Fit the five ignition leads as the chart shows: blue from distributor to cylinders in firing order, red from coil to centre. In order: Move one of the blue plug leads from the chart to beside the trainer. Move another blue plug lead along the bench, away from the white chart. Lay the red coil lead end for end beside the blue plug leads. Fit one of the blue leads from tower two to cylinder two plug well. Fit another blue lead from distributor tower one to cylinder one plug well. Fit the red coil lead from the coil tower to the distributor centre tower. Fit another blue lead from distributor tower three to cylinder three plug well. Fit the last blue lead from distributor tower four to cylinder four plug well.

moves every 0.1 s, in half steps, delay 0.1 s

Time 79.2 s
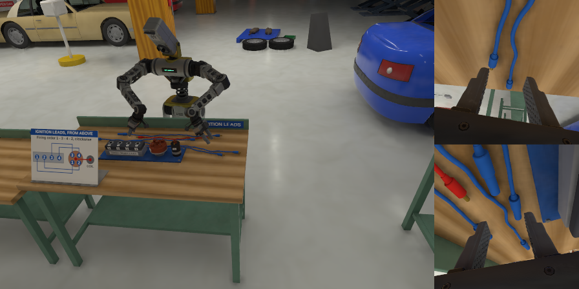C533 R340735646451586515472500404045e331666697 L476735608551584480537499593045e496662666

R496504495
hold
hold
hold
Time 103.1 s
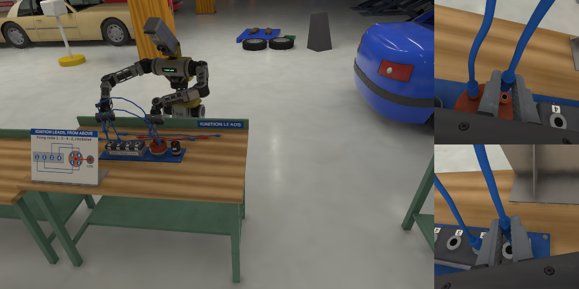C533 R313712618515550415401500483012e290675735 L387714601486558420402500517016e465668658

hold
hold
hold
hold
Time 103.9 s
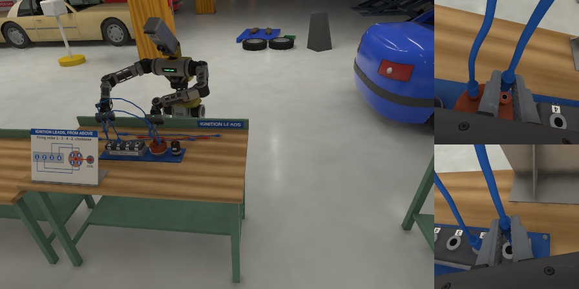C533 R313712618515550415401500483012e290675735 L387714601486558420402500517016e465668658

R511520502 L492522502
R512526503 L491526504
R511524502500502500500 L492524505
R508520502 L496522502
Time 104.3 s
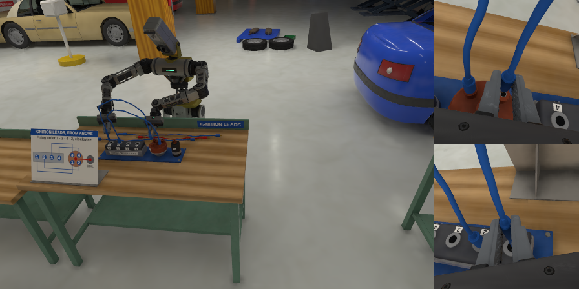C533 R315716618515550415401500483012e291677734 L386717602486558420401500517016e463670658

R503518502 L498520499
R500518500 L498516499
R500516500 L500516500
R500518500 L500516500502500501500
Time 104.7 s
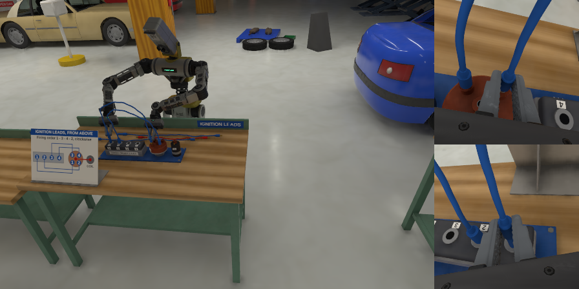C533 R316720618514550415401500484015e292680734 L385722602486558420401500517016e462673659

R499520502503500499500 L502518501e496500500
R499512502
hold
hold
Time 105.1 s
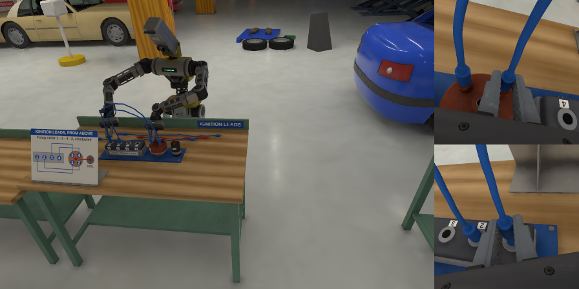C533 R316723618514550415401500484018e292681734 L385724602486558420402499517016e462673659

R501502503
hold
R501504503 L500508500
R500514500 L500512500
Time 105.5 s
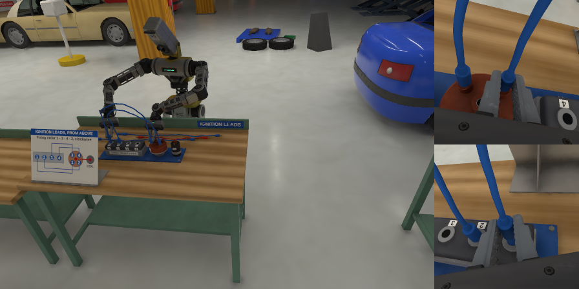C533 R316723618514550414401500484018e293681734 L385724602486558420402499517016e462673659

R500524500 L499516497
R500532500 L499522497504500498500
R501534498 L499524497
R501538498 L499528497
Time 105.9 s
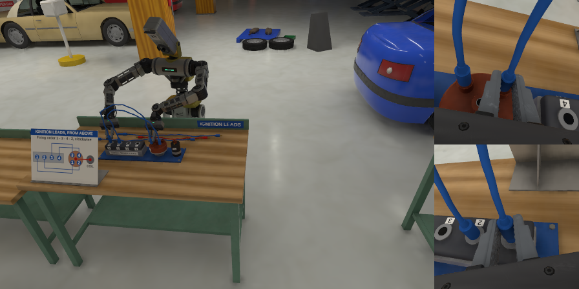C533 R316725618514549414401500484018e293682734 L385724602486558419401500517016e461673659

R501546498 L499532497
R500544496507500500500 L499532497
R500536496 L499530497
R502530497
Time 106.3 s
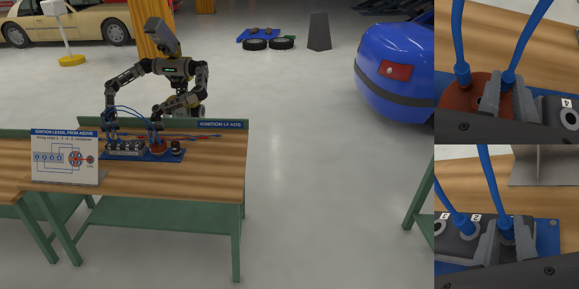C533 R316729618514549414401500484018e294684733 L385725602486557419401500517016e461674659

hold
R501524498 L499524497
R501518498 L499516497
R501510498504500500500 L499510497504500500500
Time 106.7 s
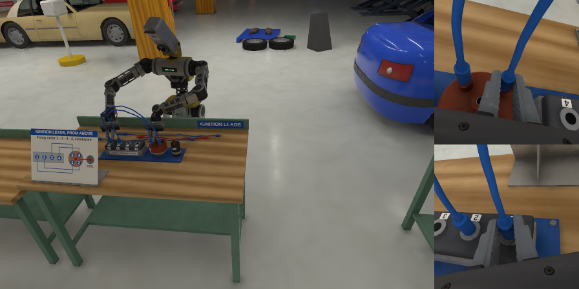C533 R316729618514549414401500484018e294684733 L385725602486557419401500517016e461674659

R501504498503500499500 L499504497
R501500498 L499500497
R501498498 L499496497
L500496500500500500500
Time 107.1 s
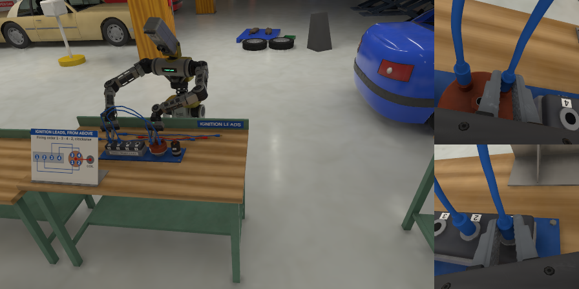C533 R316729618514550415401500484018e294684733 L385725602486558420401500517016e461674659

hold
hold
hold
R500498500500500500510 L498496499500500500510
hold
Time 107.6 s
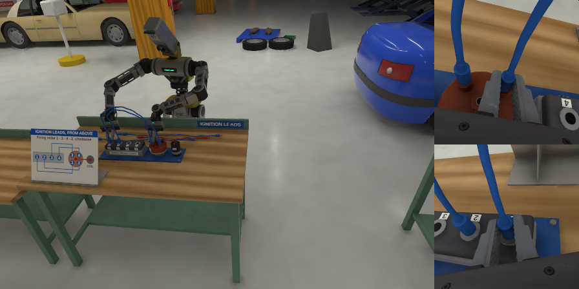C533 R316729618514551415401500484018e294684733 L385725602486558420401500517016e461674659

L500498500
hold
R497492512 L504494512
R495476532e479484531 L506474532
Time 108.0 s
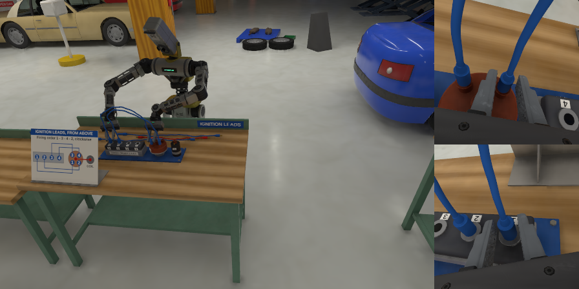C533 R316729618514551415401500484028e294684733 L385725602486558420401500517026e461674659

R491464549 L508454552
R491458558 L512444566
R495460555502498501500 L514442569501502498500e518468497
R499468548504494505500 L519448565503504495500
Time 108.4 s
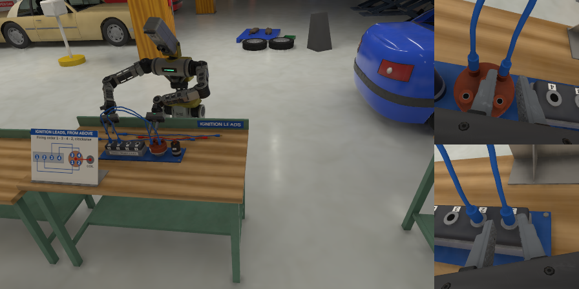C533 R314720629514551415401500484028e288680743 L387714614486558420402500517026e465670658

R507478539508492510500 L522464556506508490500
R514492532512490514500 L526482542511512486500
R519502526517486518503 L529498529514516481503
R523508521519484519500 L529508525515520479500
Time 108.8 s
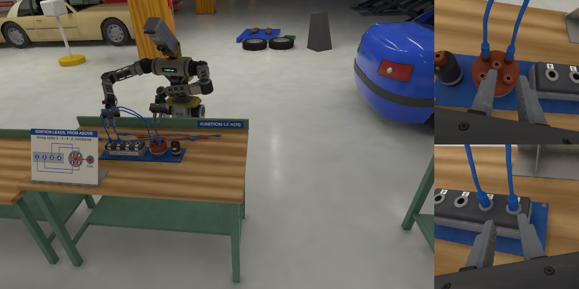C533 R316717638515558420403493477029e285675749 L393707625485564425403507525026e471664658

R526510518520482521500 L531514521516522477503
R527512517521482522500 L535518519517522475500
R527514514521482522500 L536520517517522475500
R529516513521482522500 L536520515519522476500
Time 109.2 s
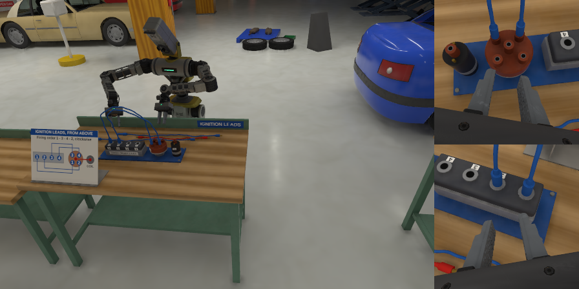C533 R322719642514572432409482462031e285672746 L400710630486575436412519542030e478660659

R528516515521482522503e511482462 L536518515519522476503
R527516514521482522500 L537518516517522475500
R525514513521482522500e506492478 L536518517517522475500e519484507
R526514516521482522500e517488461 L535518516517522475500
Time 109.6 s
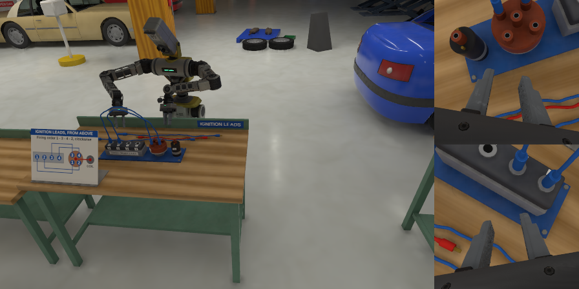C533 R328722645509584447420475446034e288668738 L408714634491585449425528560033e484658661

R526514516522482525503e523488455 L536516515517522475503
R527514514522482525500e525492455 L539518517519522476500
R527516514521482522500e527492456 L539518517519524476500
R526514516521482522500e525486459 L537516516517524475500
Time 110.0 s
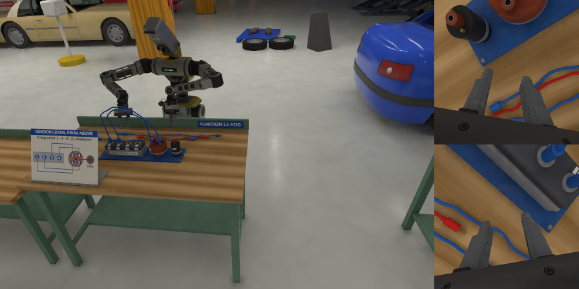C533 R334725648499593462433471431037e292667729 L416718637500593462443531576036e487655662

R526512516521482522503e528488458 L537516516517522475504
R524510515521482522500 L539516517517522475500
R524510515521482522500 L537514516517522475500
R524512515520482524500 L539516517517522475500
